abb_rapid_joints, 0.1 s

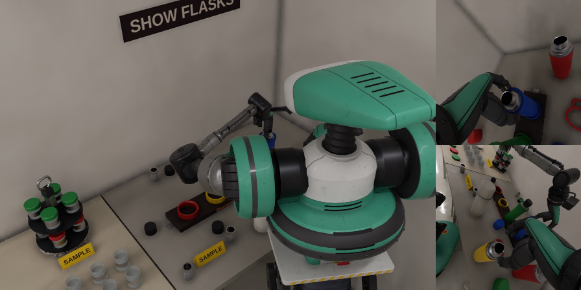R joints 80 69 -86 130 91 -51 -13, 348 -104 226, 0 0 -100, 31 95 0, 55, tips 15 12 125, 24 82 126, 7 82 125, -10 40 66, -21 39 60. L joints 59 29 -62 95 41 -72 39, 547 39 190, -2 -2 -100, -95 30 1, 61, tips 15 -8 125, 24 -84 125, 6 -83 125, -10 -43 56, -22 -42 51. Torso joints 385. Base. Camera -726 345 1116, 80 -7 -60, -12 -99 -3
T_ROB_R: MoveAbsJ [80.4,68.6,-86.3,130.2,90.9,-51.4,-13.3], vmax, fine, tool0;
T_ROB_R: g_MoveTo 55.4;
T_ROB_R: Set_thumb [15.0,11.7,124.6];
T_ROB_R: Set_index [23.8,81.9,125.5];
T_ROB_R: Set_middle [6.6,82.4,125.4];
T_ROB_R: Set_ring [-9.8,40.3,66.4];
T_ROB_R: Set_little [-21.2,39.5,59.7];
T_ROB_L: MoveAbsJ [58.8,29.1,-61.6,94.5,41.3,-72.2,39.3], vmax, fine, tool0;
T_ROB_L: g_MoveTo 60.6;
T_ROB_L: Set_thumb [15.1,-7.6,124.5];
T_ROB_L: Set_index [23.9,-83.7,125.5];
T_ROB_L: Set_middle [6.0,-82.9,125.0];
T_ROB_L: Set_ring [-9.8,-42.8,55.7];
T_ROB_L: Set_little [-21.9,-42.1,50.9];
Set_torso [385.0];
Set_base [0.0,0.0,0.0];

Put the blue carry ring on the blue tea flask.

T_ROB_R: MoveAbsJ [80.4,68.6,-86.3,130.2,90.9,-51.4,-13.4], vmax, fine, tool0;
T_ROB_R: g_MoveTo 55.9;
T_ROB_R: Set_thumb [15.1,11.4,124.6];
T_ROB_R: Set_index [23.7,82.1,125.6];
T_ROB_R: Set_middle [6.6,82.5,125.4];
T_ROB_R: Set_ring [-9.9,39.6,66.3];
T_ROB_R: Set_little [-20.9,39.5,59.8];
T_ROB_L: MoveAbsJ [58.2,29.1,-61.8,94.1,40.8,-71.4,39.3], vmax, fine, tool0;
T_ROB_L: g_MoveTo 45.9;
T_ROB_L: Set_thumb [15.8,-20.8,123.3];
T_ROB_L: Set_index [22.7,-77.6,125.2];
T_ROB_L: Set_middle [6.0,-76.9,124.0];
T_ROB_L: Set_ring [-9.9,-43.0,55.5];
T_ROB_L: Set_little [-21.6,-42.2,51.0];
Set_base [0.1,0.1,0.0];
